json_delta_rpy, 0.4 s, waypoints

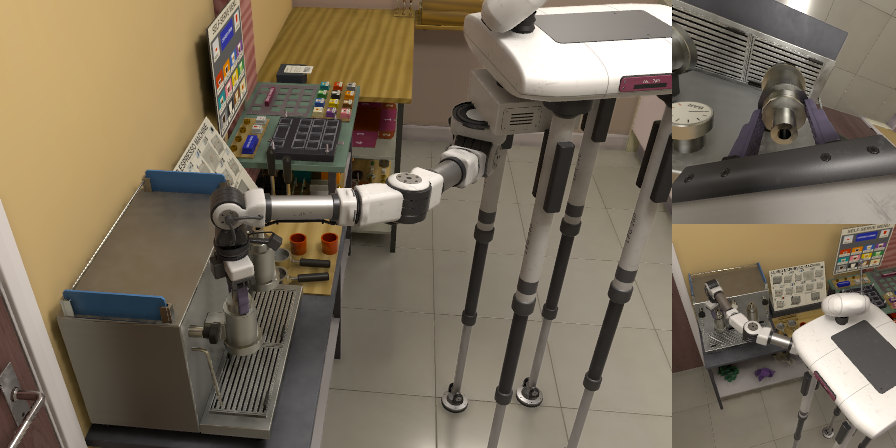R 835 317 303, 0 1 -100, -30 96 1, 52. Base. Camera 782 1364 1211, -12 -81 -57, -99 15 0

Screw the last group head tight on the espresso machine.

{"arm": {"position": {"x": -0.4, "y": -0.4, "z": 1.4}, "rotation": {"roll": -0.6, "pitch": -0.3, "yaw": 0.2}, "grip": 0.57}, "base": {"forward": 0.2, "left": 0.0, "turn_left": 0.0}}
